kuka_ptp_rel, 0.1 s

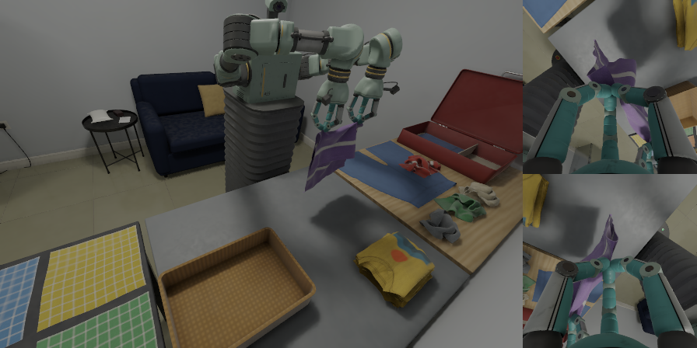R joints 119 21 -104 87 -98 108 28, 513 -86 1191, 0 0 -100, -100 2 0, 0, tips 0 -9 143, 5 5 142, -3 0 140. L joints 112 21 -93 86 -110 118 24, 515 88 1189, 0 0 -100, 100 -2 0, 0, tips 0 10 143, 5 -2 141, -7 -3 142. Torso joints 432. Base. Camera 947 -640 1492, -64 47 -61, 54 84 8

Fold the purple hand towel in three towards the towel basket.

R: PTP_REL {A1 0.00, A2 0.17, A3 -0.01, A4 0.09, A5 0.00, A6 -0.03, A7 -0.06}
R: GRIP(22.3)
L: PTP_REL {A1 0.03, A2 -0.18, A3 -0.03, A4 -0.16, A5 0.00, A6 0.04, A7 -0.01}
L: GRIP(20.8)
SET_base({forward 0.0, left -11.1, turn_left -0.08})
